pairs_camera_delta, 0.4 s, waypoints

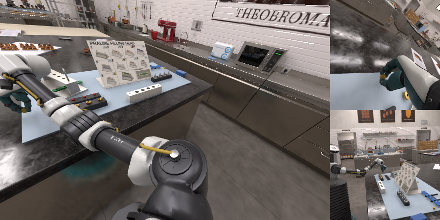R -615 -4 479, -20 78 60, -96 -4 -27, 8, tips 15 34 124, 24 56 126, 6 57 125, -10 43 55, -22 42 50. Base. Head -75 38. Camera 442, 13 -76 -63

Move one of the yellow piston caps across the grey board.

position x=+0 y=-1 z=+2 grip=-8 thumb thumb_x=+3 thumb_y=+20 thumb_z=-7 index index_x=-2 index_y=-11 index_z=-4 middle middle_x=-1 middle_y=-9 middle_z=-5 ring ring_x=+0 ring_y=+0 ring_z=+0 little little_x=+1 little_y=-1 little_z=+1 | base forward=+0 left=+13 turn_left=-2.1
